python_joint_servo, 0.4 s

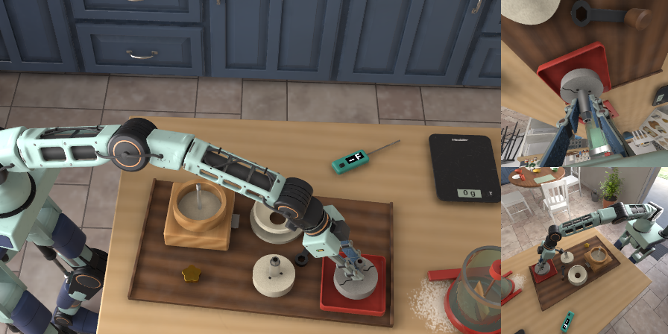R joints -9 68 -26 36 32 45 -11, 882 30 1015, 57 3 -82, -4 100 2, 23. Torso joints 393. Camera 828 -855 2551, -13 57 -81, 97 25 2
arm.servo_j([-0.165, 1.179, -0.457, 0.628, 0.557, 0.792, -0.195])
arm.gripper.move(0.023)
torso.move(0.393)

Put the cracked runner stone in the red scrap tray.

arm.servo_j([-0.172, 1.187, -0.444, 0.671, 0.558, 0.748, -0.209])
arm.gripper.move(0.014)
